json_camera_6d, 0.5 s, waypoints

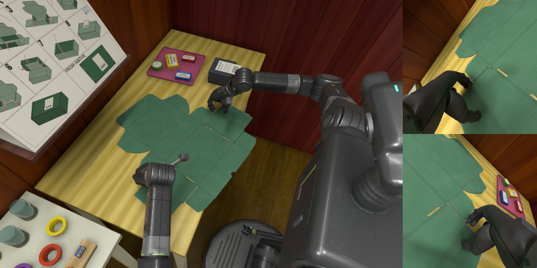R 81 -108 1107, 10 61 79, -89 -30 35, 39, tips 15 20 124, 23 74 126, 6 74 125, -10 40 66, -21 39 59. L -175 180 886, 0 66 75, 68 55 -48, 65, tips 15 -7 124, 24 -87 126, 7 -87 125, -10 -40 66, -22 -39 60. Base. Camera 852, 4 -58 -81
{"right": {"position": [0.081, -0.108, 1.107], "rotation": [-0.451, 0.734, -0.507, -0.886, -0.302, 0.351], "gripper": 0.039, "thumb": [0.015, 0.020, 0.124], "index": [0.023, 0.074, 0.126], "middle": [0.006, 0.074, 0.125], "ring": [-0.010, 0.040, 0.066], "little": [-0.021, 0.039, 0.059]}, "left": {"position": [-0.175, 0.180, 0.886], "rotation": [0.732, -0.513, 0.449, 0.682, 0.550, -0.482], "gripper": 0.065, "thumb": [0.015, -0.007, 0.124], "index": [0.024, -0.087, 0.126], "middle": [0.007, -0.087, 0.125], "ring": [-0.010, -0.040, 0.066], "little": [-0.022, -0.039, 0.060]}, "base": [0.000, 0.000, 0.000]}

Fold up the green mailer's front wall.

{"right": {"position": [0.095, -0.139, 1.050], "rotation": [-0.449, 0.735, -0.508, -0.887, -0.297, 0.354], "gripper": 0.040, "thumb": [0.015, 0.019, 0.124], "index": [0.024, 0.074, 0.126], "middle": [0.006, 0.074, 0.125], "ring": [-0.010, 0.040, 0.067], "little": [-0.021, 0.039, 0.060]}, "left": {"position": [-0.162, 0.149, 0.828], "rotation": [0.731, -0.513, 0.449, 0.682, 0.549, -0.483], "gripper": 0.066, "thumb": [0.015, -0.006, 0.124], "index": [0.024, -0.087, 0.125], "middle": [0.007, -0.087, 0.125], "ring": [-0.010, -0.040, 0.065], "little": [-0.021, -0.039, 0.060]}, "base": [0.000, 0.000, 0.000]}
